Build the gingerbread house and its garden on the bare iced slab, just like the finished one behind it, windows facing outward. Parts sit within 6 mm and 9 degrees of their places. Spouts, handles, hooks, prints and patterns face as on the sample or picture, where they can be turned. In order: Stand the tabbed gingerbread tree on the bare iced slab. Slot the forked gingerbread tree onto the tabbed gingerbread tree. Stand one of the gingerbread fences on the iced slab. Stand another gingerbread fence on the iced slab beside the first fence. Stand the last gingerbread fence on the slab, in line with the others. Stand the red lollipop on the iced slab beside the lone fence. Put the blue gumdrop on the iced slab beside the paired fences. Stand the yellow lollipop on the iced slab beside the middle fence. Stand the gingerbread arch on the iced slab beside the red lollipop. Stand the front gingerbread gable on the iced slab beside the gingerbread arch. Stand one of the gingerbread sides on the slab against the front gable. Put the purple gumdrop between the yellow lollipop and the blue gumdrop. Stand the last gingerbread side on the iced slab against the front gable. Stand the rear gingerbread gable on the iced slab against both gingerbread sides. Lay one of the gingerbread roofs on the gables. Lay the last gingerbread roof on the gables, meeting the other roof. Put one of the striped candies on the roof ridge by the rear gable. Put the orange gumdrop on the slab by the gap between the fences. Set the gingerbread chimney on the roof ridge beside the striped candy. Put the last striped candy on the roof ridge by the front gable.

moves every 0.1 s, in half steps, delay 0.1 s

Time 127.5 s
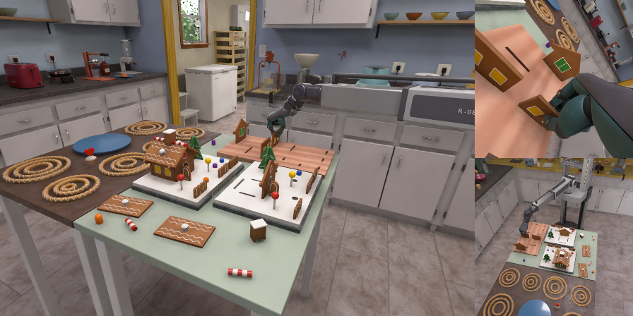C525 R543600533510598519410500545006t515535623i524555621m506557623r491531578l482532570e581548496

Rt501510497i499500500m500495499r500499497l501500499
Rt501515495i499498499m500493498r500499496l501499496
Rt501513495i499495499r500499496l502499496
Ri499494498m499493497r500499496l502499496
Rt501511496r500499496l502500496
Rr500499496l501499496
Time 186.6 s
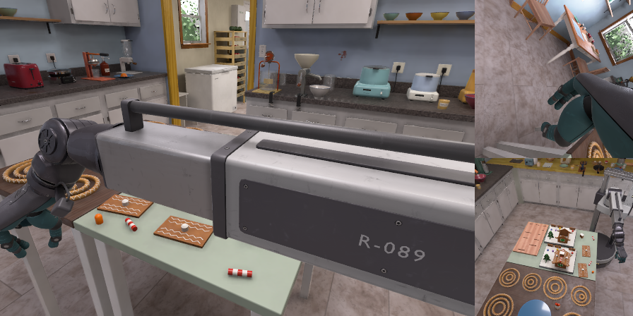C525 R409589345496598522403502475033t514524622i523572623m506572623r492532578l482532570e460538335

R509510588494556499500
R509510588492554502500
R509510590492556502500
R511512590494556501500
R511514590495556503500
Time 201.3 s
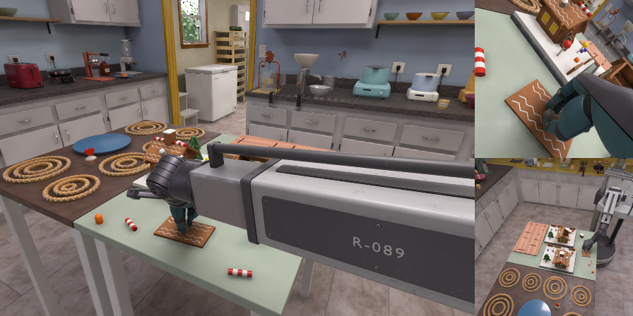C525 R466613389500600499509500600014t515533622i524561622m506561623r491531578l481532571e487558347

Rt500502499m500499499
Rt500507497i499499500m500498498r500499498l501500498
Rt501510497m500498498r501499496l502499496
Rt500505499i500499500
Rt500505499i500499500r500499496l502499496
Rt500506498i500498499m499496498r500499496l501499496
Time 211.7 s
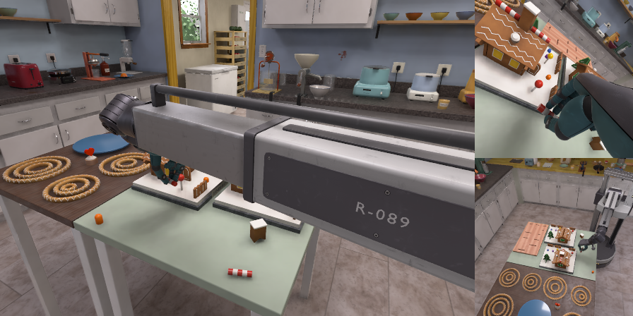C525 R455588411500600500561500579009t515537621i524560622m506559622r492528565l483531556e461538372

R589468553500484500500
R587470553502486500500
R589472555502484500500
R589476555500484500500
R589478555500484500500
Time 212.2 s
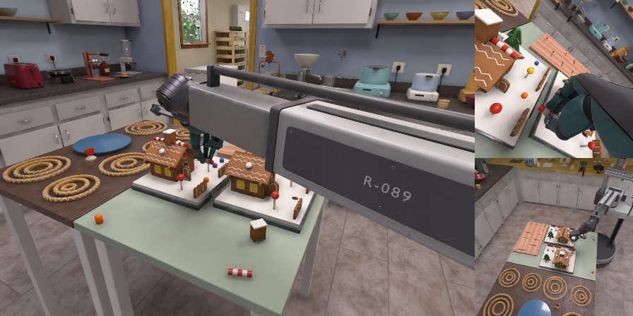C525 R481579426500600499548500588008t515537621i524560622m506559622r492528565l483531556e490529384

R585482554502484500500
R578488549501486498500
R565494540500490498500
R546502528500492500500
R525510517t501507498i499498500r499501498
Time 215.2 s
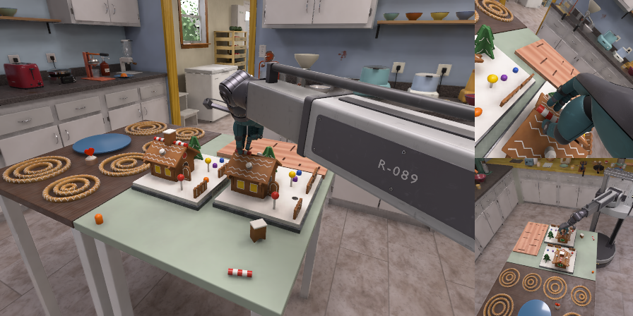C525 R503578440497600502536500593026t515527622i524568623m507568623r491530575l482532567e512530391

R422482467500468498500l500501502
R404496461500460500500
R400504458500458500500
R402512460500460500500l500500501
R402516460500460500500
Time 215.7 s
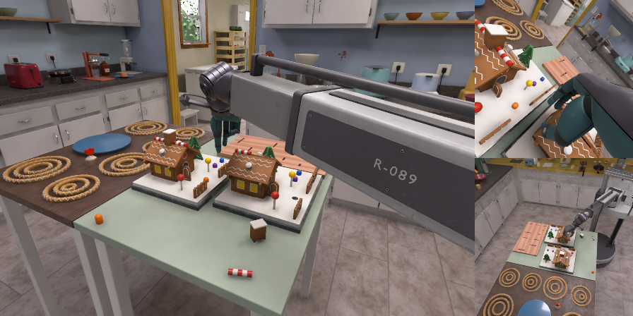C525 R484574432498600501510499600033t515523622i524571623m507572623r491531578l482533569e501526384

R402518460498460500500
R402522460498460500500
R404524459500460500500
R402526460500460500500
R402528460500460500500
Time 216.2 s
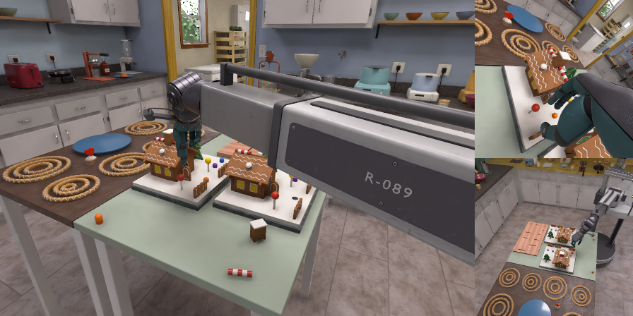C525 R458579420499600500473500596033t515523622i524571623m507572623r491531578l482532570e487530377

R406530461499460502500
R406532461499460502500
R407534463500462500500
R407538463500462500500
R409540462500462502500
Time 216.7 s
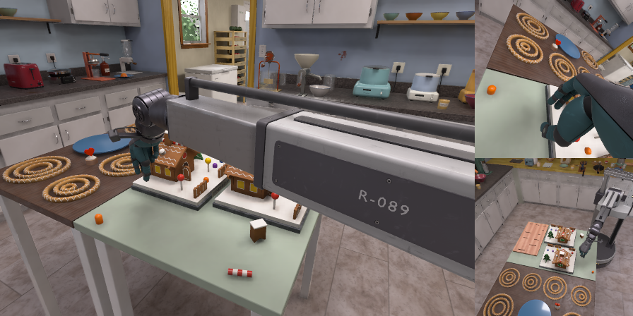C525 R433587409500600500441500581033t515523622i524571623m507572623r491531578l482532570e472537373

R411544464499462502500
R416548465498466500500
R430554472500472500500
R448550479500478502500
R471542488500486502500
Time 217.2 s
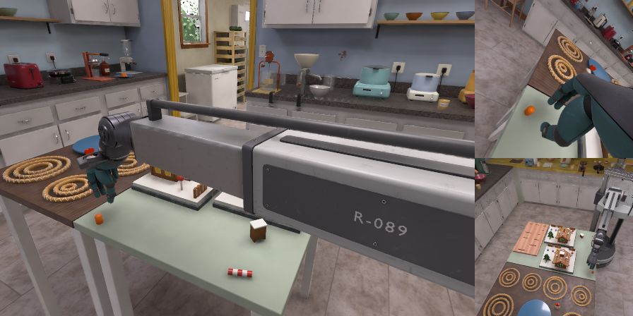C525 R409600399501600501418500557033t515523622i524571623m507572623r491531578l482532570e454549372

R485530495499492502500
R496518499
R500506502500500500500
hold
hold
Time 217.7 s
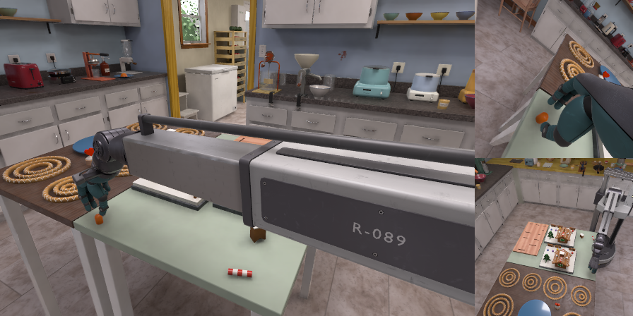C525 R406606397500600500415500552033t515523622i524571623m507572623r491531578l482532570e452553372

R500514502t500502500i500501500m500498500
R500528502t500501500i500500501m500499500
R500532502t500505499i500499500m500498499r500500499l501500500
R502524501t500501500i500501500m500499500r500501500l501500501
R502514501t500501500i500498500m500499500
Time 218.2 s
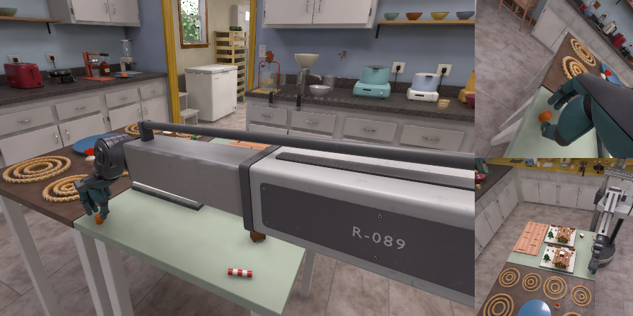C525 R406610397500600500415500552031t515525622i524571623m507571623r492531578l482532570e452557372

Rt500503499i500496500m500499500r500500499l501500500
Rt499500500i500499500r500499500l500500501
Rt500501500i500497500m500498500
Rt500503501i500495500m500496501l500500501
Rr500500499
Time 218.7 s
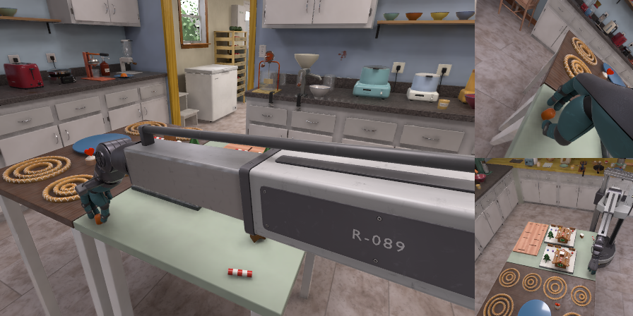C525 R406612397500600500415500552027t515527622i524569623m506569622r492531579l482532571e452559372

Rt500504500i500494499m500495500
Rt500505500i500494499m500494500
Rt500505500m500494500
Ri500498500m500495500
Rt500499500i500503501m500494500
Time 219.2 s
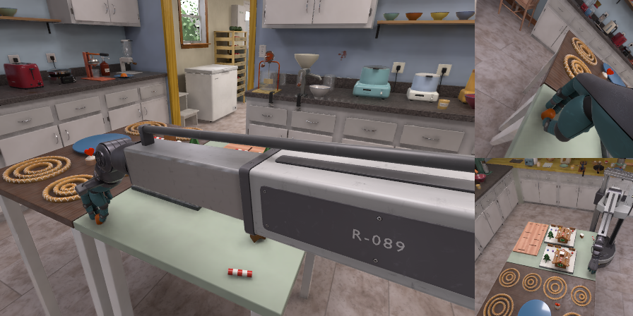C525 R406612397500600500415500552014t515532622i524561622m506561623r492531578l482532571e452559372

Rt500505498i499500500m500497499l500500499
Rt501509496i499498499m499496497r500499496l501500497
Rt500508497i500498499m500499498l502499496
Rt500506499i500498500m500496499r500499496l502499496
Ri500497500m500495499r500499496l501499496
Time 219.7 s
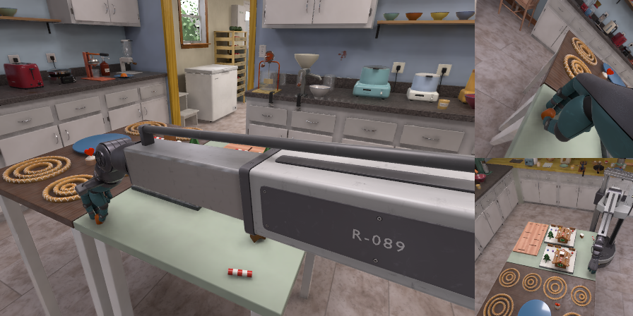C525 R406612397500600500415500552012t515534621i524562622m506560623r492530575l483531567e452559372

Rt500506498i499496499m499494498r500499496
Rt500507498r500499496l501500497
R500498502r500499496
R500486502t500508498i500498500m500496498l501500498
R504470501
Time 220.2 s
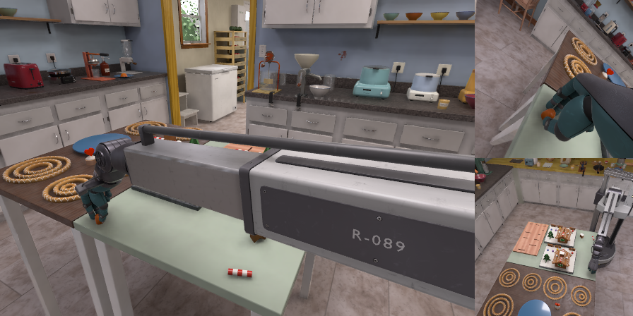C525 R406612397500600500415500552012t515533622i523561622m506559623r492529571l483531562e452559372

R526458504r500500497
R547452509498498499500
R569448514
R586450517499498496500
R594454517499498496500i499497499m500495498
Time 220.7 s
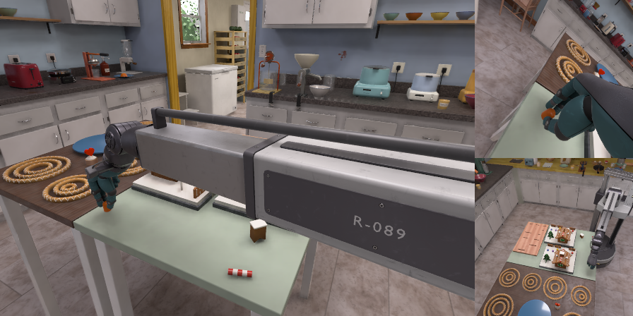C525 R415601399500600500414501552012t515534622i524561623m506560623r492529569l483531561e460549373

R597456518t500508497m500494498r499500497l500500499
R597458520497498497500t500509497i499496499
R597460520r500500497l501500498
R599464520499498496500r500500497
R599466518499498496500r500500497l501500498
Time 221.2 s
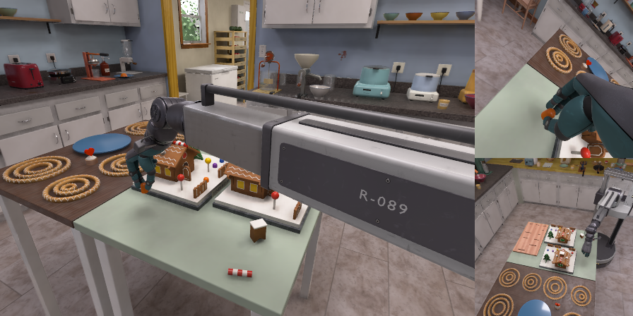C525 R440590404503600499414503550011t515534622i523561622m506560623r492529567l483530559e483538376

R599468520497498497500
R599470520497498497500
R602472521499498494500
R601474519
R604476521499498496500
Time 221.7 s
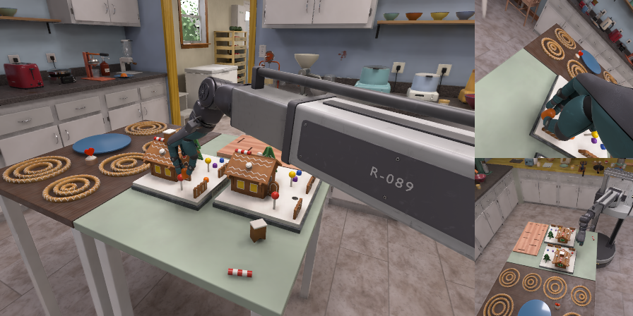C525 R467581408505600498413506548011t515534622i523561622m506560623r492529565l483530557e505531379

R601480519497498497500
R604482521497498495500
R602484521
R601486519499498496500
R603492519499498496500
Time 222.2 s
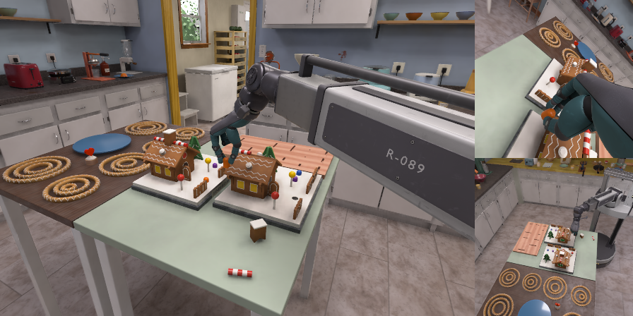C525 R494576413508600497412509547011t515534622i523561622m506560623r492529565l483530557e528526383

R604496521499498496500
R604502521499498494500
R602510521
R599520520499498496500
R597536518497498497500
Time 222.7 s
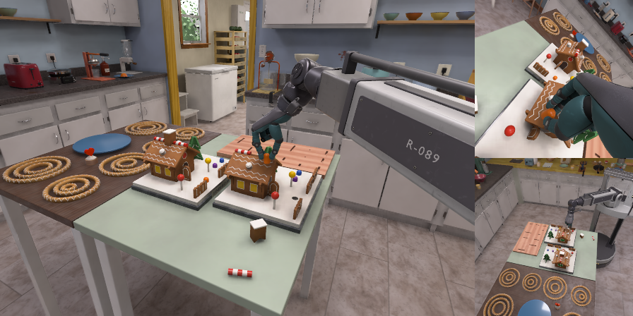C525 R522575418511599496412511545011t515534622i523561622m506560623r492529565l483530557e550525387

R586552517r500501498
R565572513499500496500m500493497
R544586510
R520586506r499500499
R505574503
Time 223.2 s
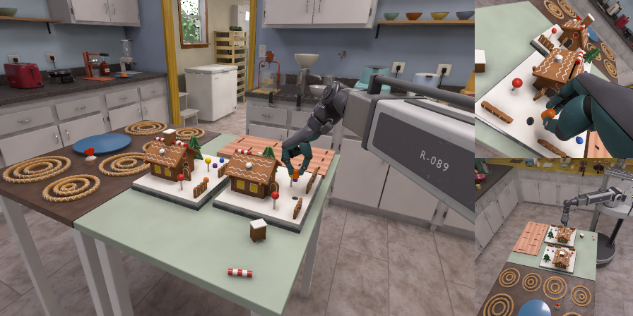C525 R543591422512599495411513544011t515534622i523561622m507559623r493529564l483530557e566537391

R498554500
R498536500
R498516500
Rt500507498i500498500m499495498l501501501
Rr500501500l501501503
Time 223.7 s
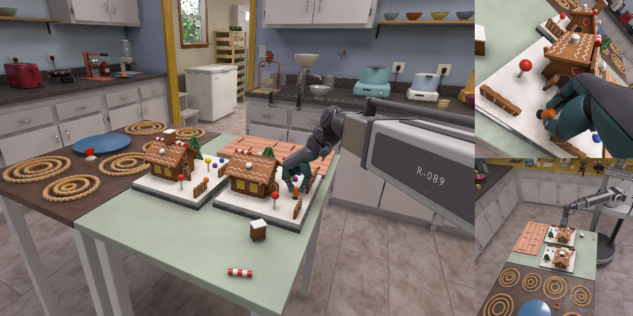C525 R543604422513599495411514544011t515534622i523561622m507559623r492529564l483530557e567548391

Rr500501501
Rl501500503
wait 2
R498502500
hold
R498500500
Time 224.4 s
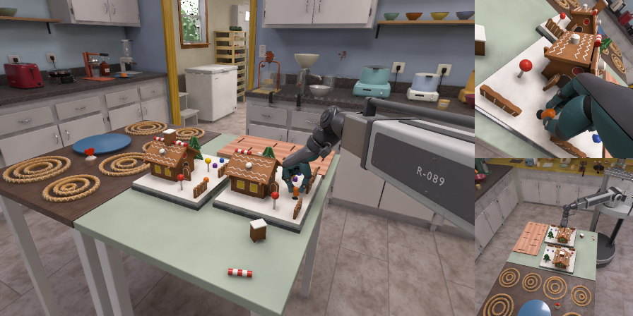C525 R543604422513599495411514544011t515534622i524561623m506560623r492530566l483531559e566548391

hold
Rr499500500l501500502
R498502499500500498500
R498504492497500497500
R498506490
R497508495
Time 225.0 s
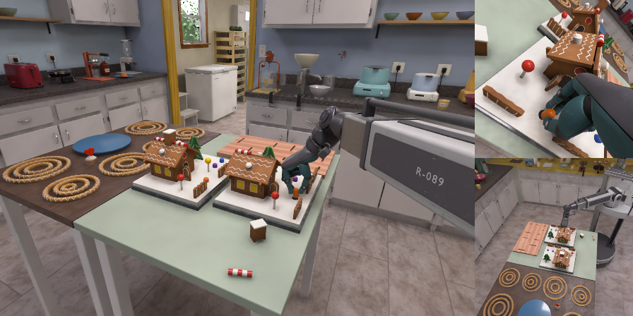C525 R543604421514599494412515544011t515534622i524561623m506560623r492530568l483531560e566548390

R496508501
R495504503
R495504503
hold
R499504502501500504500
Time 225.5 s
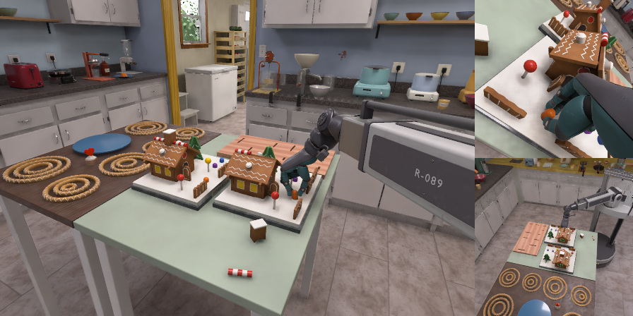C525 R542606421514599494412516544011t515534622i524561623m506560623r492530568l483531560e565549390

R502504500505500511500
R504504499507500513500
hold
hold
hold
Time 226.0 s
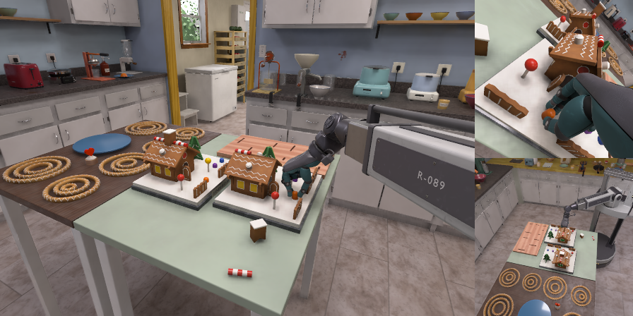C525 R543607421508600498411508545011t515534622i524561623m506559623r492530568l483531560e568551388

R502502500501500506500
R504506499504500509500
R504506499507500511500
R502504500507500511500t500505498m500496498r500500499l500500501
R502502500t500502500i500499500m500499500
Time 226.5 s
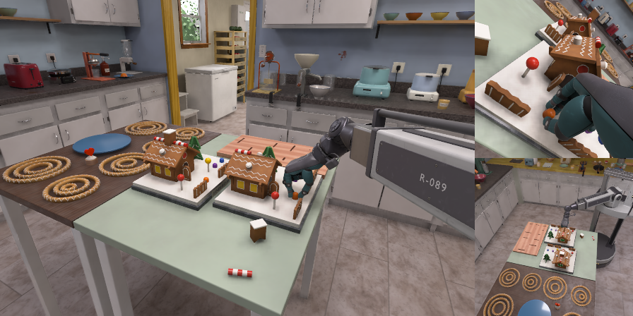C525 R543608420500600502411500545012t515534622i524561623m506559623r492530568l483531560e572554386

R500500500t500499500i500501500m500501500r499500500l501500500
Rr499500500l501500500
Rt500499500m500501500r500500499
Ri500502501m500501500r500500499
Rt500497500i500503501m500503500
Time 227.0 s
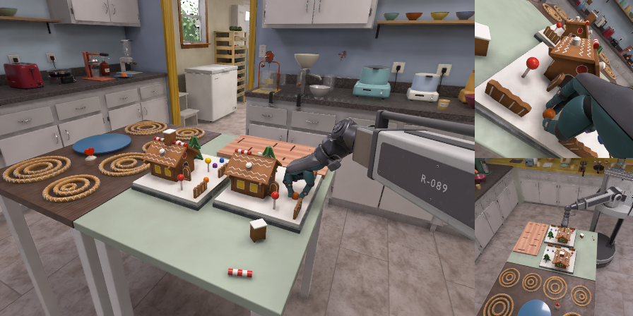C525 R543607420500600502411499545015t515532623i524562623m506561624r492530568l483530560e572554386

Rt500494499i500507500m500508499r500500503l500500502
Rt500492499i500509500m500510499l500501506
Ri500506500r500502505l500501505
Rr500502505
Ri500501499m500501500r500501503l500501502
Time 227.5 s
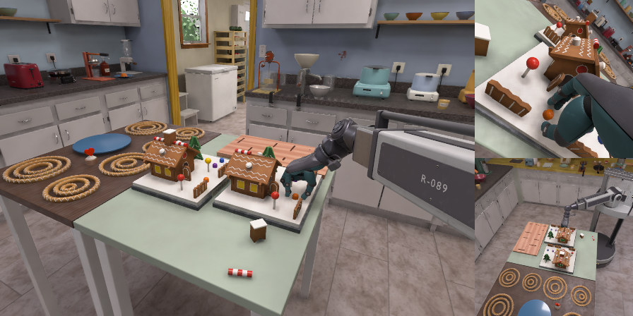C525 R543607420500600502411499545033t515524622i524571623m506572623r492531573l482531565e572554386

R498490500r499500502l500501502
R498470500t500496500i500504500m500504500r500500503l500501505
R500442500t500493500i500507500m500507500r500500503l500501505
R500416502r500500502
R495404503498504500500
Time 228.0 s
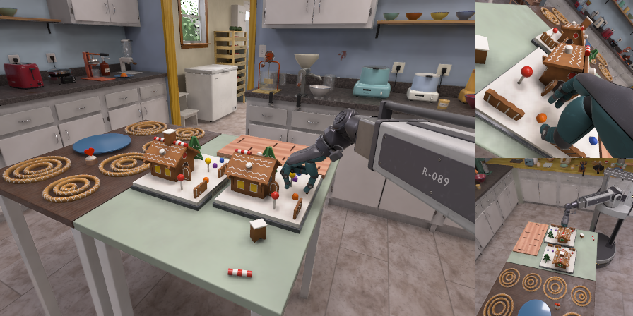C525 R544599420500600502411499545042t515519622i524576623m506577623r492531578l482532569e572548385

R487404505498516500500
R477420507500530500500
R468448512500544502500
R460470512500554502500
R457482510500556500500
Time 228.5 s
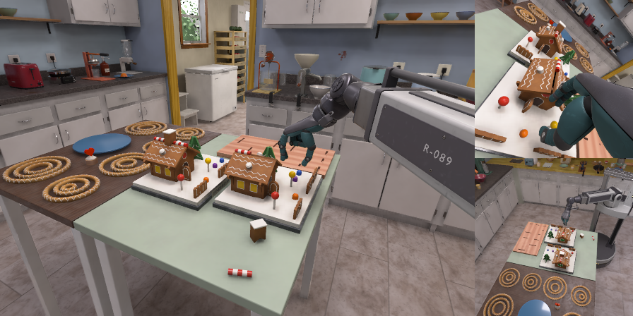C525 R538579422499600501425499566047t515517622i524578623m506579623r491531578l482533570e567531382

R458490506500556500500
R459494501500558500500
R460496497500556500500
R459498491500556500500
R459502485500558500500
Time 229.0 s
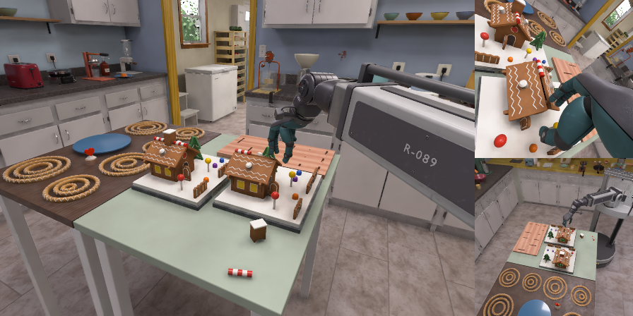C525 R528576422500600501467499595047t515517622i524578623m506579623r491531578l482533570e550529374

R462504480500558500500
R465506473500556500500
R469506466500556500500
R472508461500558500500
R475512455500558500500
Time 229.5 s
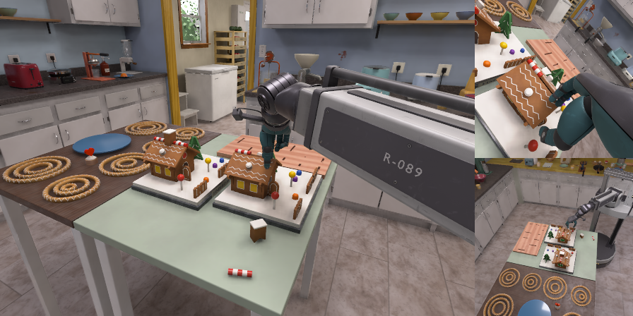C525 R518578413500600501524499597047t515517622i524578623m506579623r491531578l482533570e528530364

R476516450500556500500
R481520445498556499500
R484524440498558499500
R487528437498556500500
R488536433498556500500
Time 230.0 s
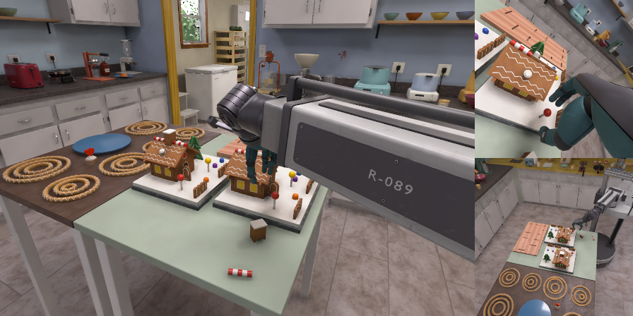C525 R514582400501600502566498575047t515517622i524578623m506579623r491531578l482533570e515533357

R492546432496556501500
R493556438496550501500
R497564453496538501500
R499560471496524501500
R500548490
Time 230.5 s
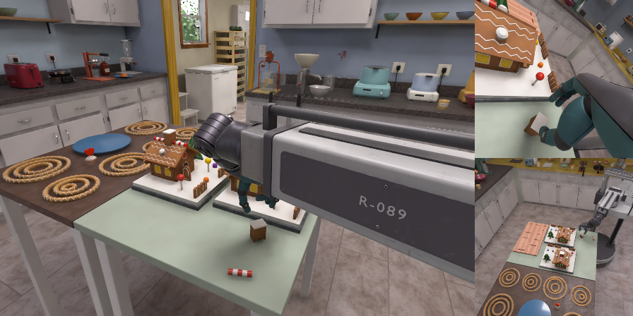C525 R512595384501600501591499541047t515517622i524578623m506579623r491531578l482533570e506543352

R500530498
R500514502
R499504502
hold
hold
R500512502500502500500t500502500i500498500m500497500
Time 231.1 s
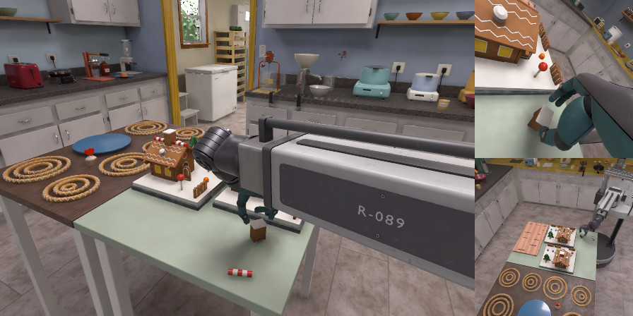C525 R512601383501600500592499539047t515517622i524578623m506579623r491531578l482533570e506548352

R500524502t501506500m500498500r500500499
R499532502t500502500i500499500m500499500r500500499
R500532502t500502500i500499500m500499500
R500526502t500499500r500499500
R500518502r500499500
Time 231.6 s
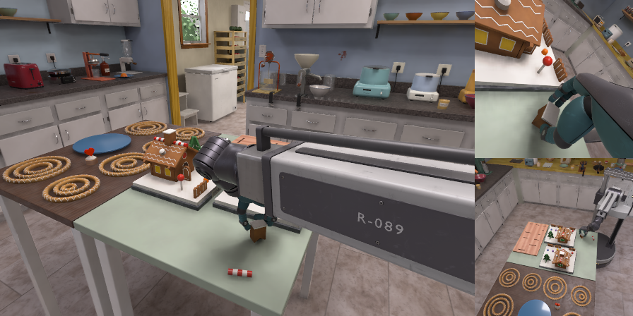C525 R512607383501600500592499539042t515520622i524577623m506577623r491532578l482533570e505553352

Rr500500499
Rr500500499
Rt500501500i500498500m500499500
Rt500504500i500495500m500496500
R500502502m500496500
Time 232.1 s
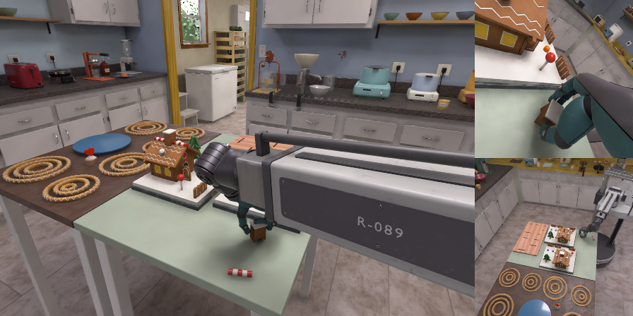C525 R512609383501600500592499539040t515520622i524575623m506575623r491531578l482533570e505555352

Rt500504500i500495500m500496500
Rt500503500i500495500m500496500
Rt500503500i500495500m500496500
Rt500499500i499500500m500496500
Rt500501500i500499500m499500500
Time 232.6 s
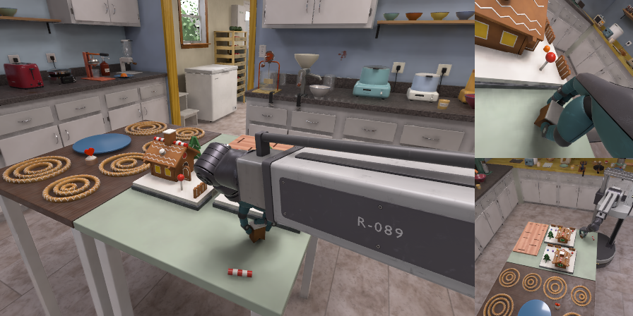C525 R512609383501600500592499539031t515523622i524569623m506569623r491531578l482533570e505555352

Rt500506498i500496499m500498499r500500499l501500500
Rt501513497i500493499m500496499r500499496l501499497
Rt501515496i499492498m500494498l502499496
Ri499493499r500499496
Ri499492499m500494498r500499496l502499496
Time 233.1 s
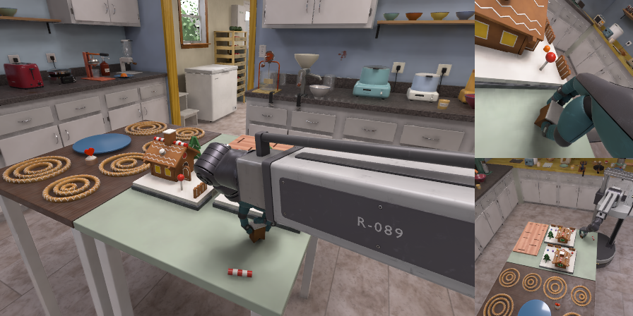C525 R512609383501600500592499539028t515525621i524567623m506568623r492530575l483532567e505555352

Rr500499496l501499496
Rr500499496l501499496
R498498500r500499496l501499496
R498488500t502514496r500499496l501500497
R500474502r500499496l500500497
